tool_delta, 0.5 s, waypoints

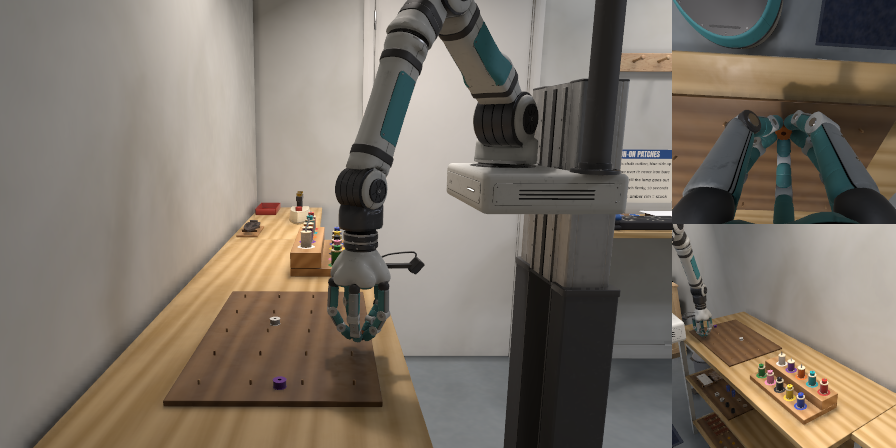R 43 347 860, 0 100 0, -77 0 -64, 16, tips 0 -15 147, 14 -5 147, 9 12 147, -10 13 147, -15 -5 146. Base. Camera 396, 0 18 98, 100 -1 0

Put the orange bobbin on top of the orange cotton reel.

R394440474500500500485t500507496i491504494m494492495r507490494l509503495 B500500500
